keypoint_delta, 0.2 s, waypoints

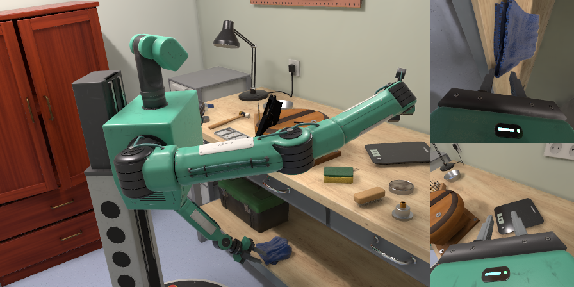R 511 502 1354, 21 50 84, 97 0 -24, 40. L 75 1250 1662, 80 58 13, 58 -81 9, 34. Camera 1536, -4 38 93, 99 11 0

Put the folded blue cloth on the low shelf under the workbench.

R500500500 L503502500498504499503496500
